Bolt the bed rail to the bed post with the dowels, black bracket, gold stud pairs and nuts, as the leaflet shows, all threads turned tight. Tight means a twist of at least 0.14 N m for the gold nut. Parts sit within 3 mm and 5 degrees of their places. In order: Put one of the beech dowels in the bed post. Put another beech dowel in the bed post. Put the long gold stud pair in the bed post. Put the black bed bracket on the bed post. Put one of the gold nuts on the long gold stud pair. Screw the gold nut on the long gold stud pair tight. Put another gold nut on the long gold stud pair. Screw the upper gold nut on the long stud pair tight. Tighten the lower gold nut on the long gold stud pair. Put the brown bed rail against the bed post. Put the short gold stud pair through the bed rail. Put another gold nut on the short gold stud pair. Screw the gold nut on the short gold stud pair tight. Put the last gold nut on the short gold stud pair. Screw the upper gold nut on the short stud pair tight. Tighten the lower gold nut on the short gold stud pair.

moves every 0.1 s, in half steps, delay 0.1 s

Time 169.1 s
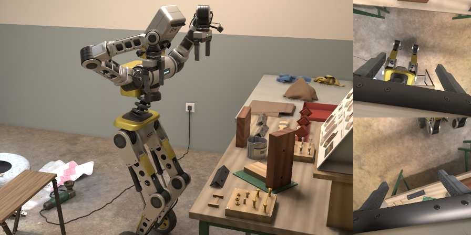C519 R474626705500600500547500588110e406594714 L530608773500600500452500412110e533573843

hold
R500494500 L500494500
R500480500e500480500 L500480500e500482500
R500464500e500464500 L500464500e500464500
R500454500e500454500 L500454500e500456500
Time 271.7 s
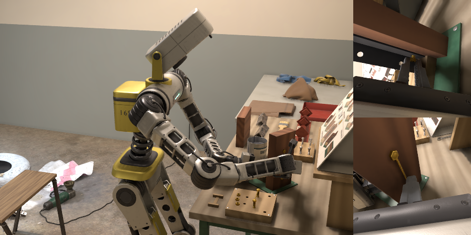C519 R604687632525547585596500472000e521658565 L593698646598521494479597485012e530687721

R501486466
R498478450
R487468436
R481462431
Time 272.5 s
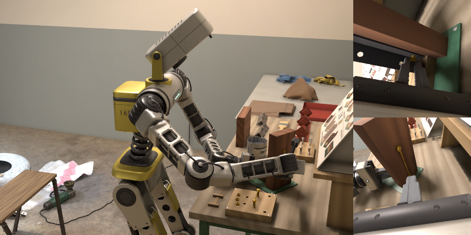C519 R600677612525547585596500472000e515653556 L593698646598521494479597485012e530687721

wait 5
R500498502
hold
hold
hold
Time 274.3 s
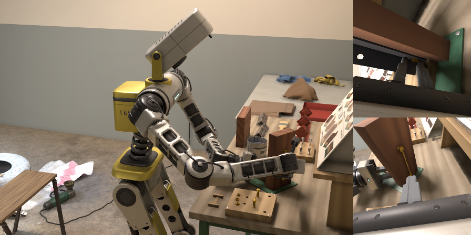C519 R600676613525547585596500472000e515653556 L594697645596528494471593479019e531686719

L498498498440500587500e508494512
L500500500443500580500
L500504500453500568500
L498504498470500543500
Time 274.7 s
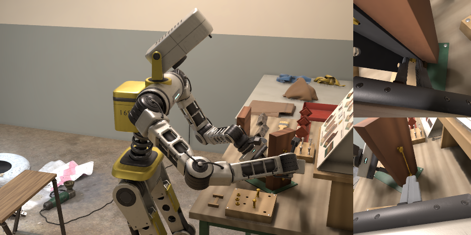C519 R600676613525547585596500472000e515653555 L594698644566570473428547449017e532686722

L500504500491500512492
L502504500517502477500
L502504502538500446496
L502504502553500426500
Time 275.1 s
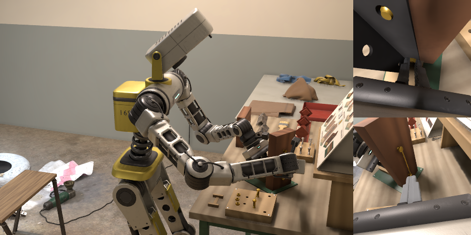C519 R600676613525547585596500472000e515653555 L594698644557575466423534446012e532686722

L502502502561500415496
L502502502559500417500
L502500502551500430500
L502500500534500457500
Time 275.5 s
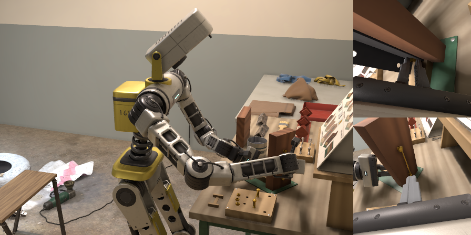C519 R600676612525547585596500472000e515653555 L594698644592538491461587471012e530687720

L500500500513500485510
L500500500487500521505e506498506
L496502498466500551500
L496500496451500574500
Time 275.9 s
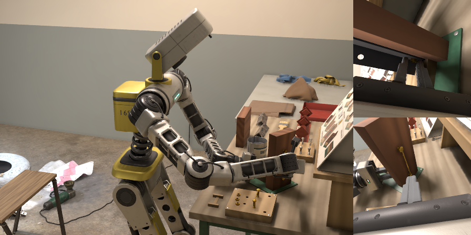C519 R600676613525547585596500472000e515653556 L594698645596527494473594480017e531687719

L496498496442502586500
L498500498441502583500
L500504500449500572500
L500506500466500549500
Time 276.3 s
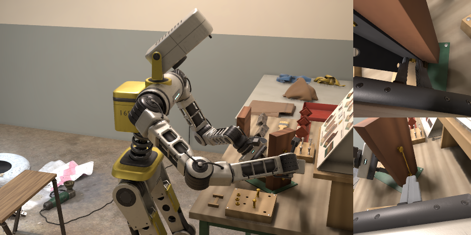C519 R600676613525547585596500472000e515653555 L594698644568569474429550450017e531687721

L498504498487500521492
L500504500511500484500
L500502500534500451500
L502504502551500428500
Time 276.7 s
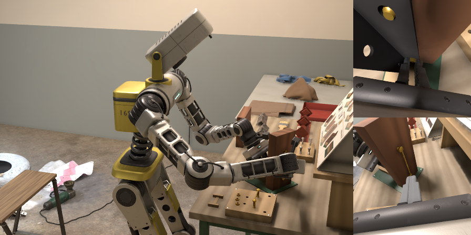C519 R600676613525547585596500472000e515653555 L594698644556575465423532445012e531686721

L502502502561500415496e498500494
L502500502561500417500
L502500502553502428500
L502500500536502450500
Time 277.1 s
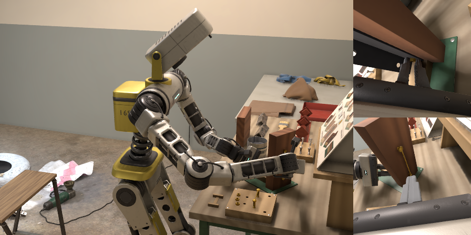C519 R600676612525547585596500472000e515653555 L594698644591540491459586469012e530687720

L500500500517500479510
L500500500493500514505
L496502496470500547500
L494502496453500570500e500500508
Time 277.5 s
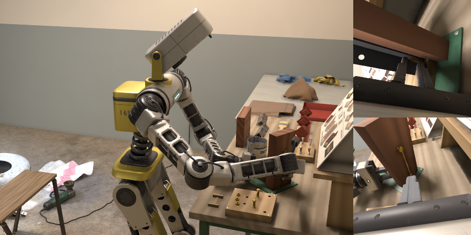C519 R600676613525547585596500472000e515653556 L594698645597525495475595481017e530687719

L494498496441500585500
L500498498441500585500
L500504498447502576500
L500504500462502554500
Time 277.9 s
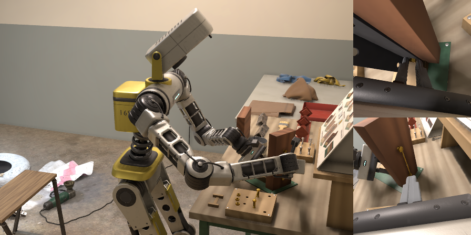C519 R600676613525547585596500472000e515653555 L594698644570568476431553451017e531687720

L500506500483500525500
L500506500509500488492
L502504500536500448500
L500498500540500442500
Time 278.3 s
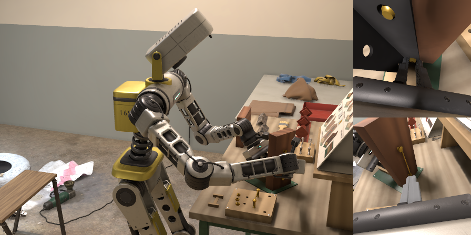C519 R600676613525547585596500472000e515653555 L594699644556576465423532445012e531686721

L498498498523500467496
L500500498506500492496
L500500500
hold
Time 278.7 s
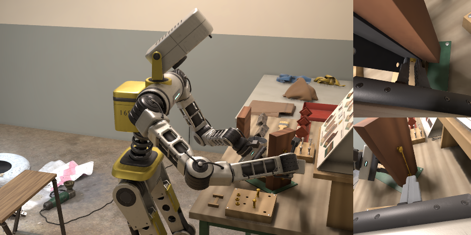C519 R600676613525547585596500472000e515653555 L594699644574564479435560454012e530687720

hold
hold
L502500502521500469500
L502500502543500438500
L500500500551500426500
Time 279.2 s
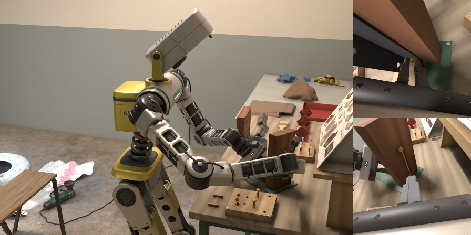C519 R600676613525547585596500472000e515653555 L594699645579559482440568457012e530687720

L500498500547500434500e506498492
L498498498530502459500
L500500498508502492510
L498500498481500527504
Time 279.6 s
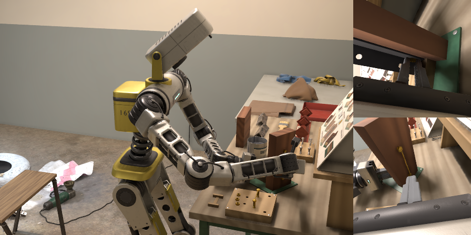C519 R600676613525547585596500472000e515653555 L594698645598521495478596484012e530687719

L496498498462500558500
L496502496447500578500
L498500498440500587500
L498500500443500580500
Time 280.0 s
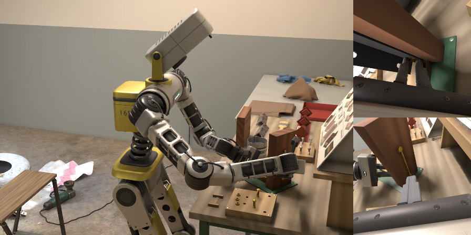C519 R600676612525547585596500472000e515653555 L594698644584552486447576463016e529687720

L500502500453500568500
L500504498472500543500
L500504498491500514493
L500504500515500477500
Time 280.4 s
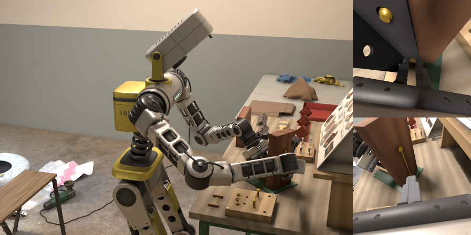C519 R600676613525547585596500472000e515653555 L594698644553577463422527444016e530687720

L502502502538500446496
L502504502553500426500
L502502502560500413496e496502498
L502500502559502417500
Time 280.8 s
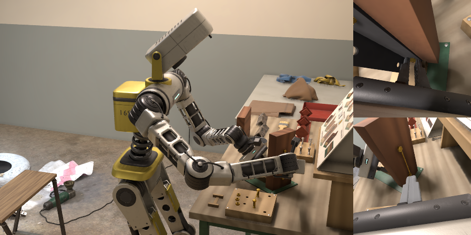C519 R600676613525547585596500472000e515653555 L594698644576562480437562454012e529688720

L500500502551502430500
L500500500532500457500
L500500500513500485510
L498500498489500520505
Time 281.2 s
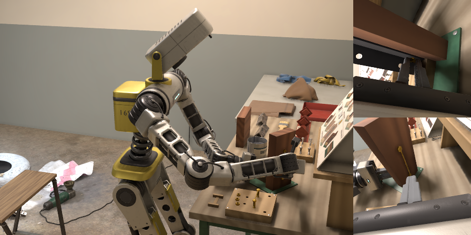C519 R600676613525547585596500472000e515653555 L594698645598521495478596483012e529688719

L496502496466500553500
L494502496449500574500e502500506
L496500496439500585500
L500500498441500583500
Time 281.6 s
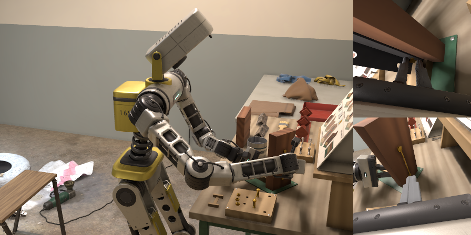C519 R600676613525547585596500472000e515653556 L593698644586549488450579464017e529688719

R500500500 L500502498449502574500
L498504500466502549500
L500504500487500521492
L500506500511500484500
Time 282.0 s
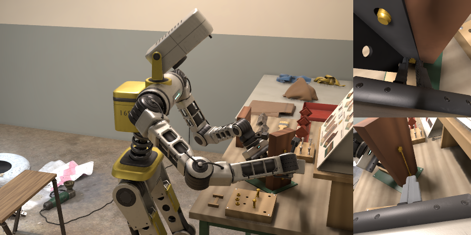C519 R600676613525547585596500472000e515653555 L594698644553576463421528445017e530687720

L502502500534500451500
L502502502551500428496
L502502502561500415500
L500500502559500415496
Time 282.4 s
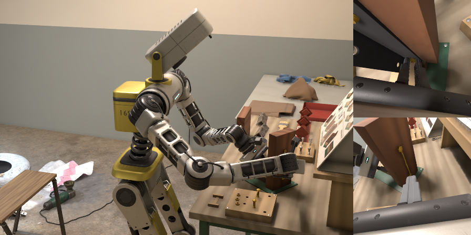C519 R600676613525547585596500472000e515653555 L594698644574564478435560453012e529688720

L500500502553500426500
L500498500536502450500
L500500498517502479510
L498500498493500514505e504496502
